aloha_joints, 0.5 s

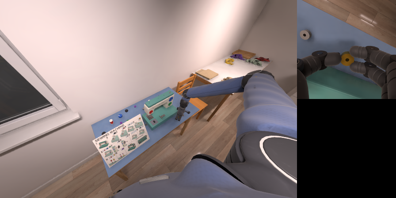R joints 74 63 -118 90 -49 -7 -11, 621 -580 789, -1 0 -100, -61 79 0, 13, tips 0 -20 158, 15 14 160, -15 17 160. Torso joints 926. Base. Head -20 45. Camera 134 -38 1744, 66 -24 -71, -34 -94 0
[1.299, 1.100, -2.057, 1.568, -0.852, -0.125, -0.199, 0.09, 0.000, -0.020, 0.158, 0.015, 0.014, 0.160, -0.015, 0.017, 0.160, 0.926, 0.000, 0.000, 0.000, -0.349, 0.784]

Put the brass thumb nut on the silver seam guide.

[1.427, 1.156, -2.134, 1.806, -0.918, -0.217, -0.705, 0.00, 0.000, -0.015, 0.156, 0.015, 0.009, 0.157, -0.015, 0.012, 0.157, 0.928, 0.000, 0.000, 0.001, -0.349, 0.784]
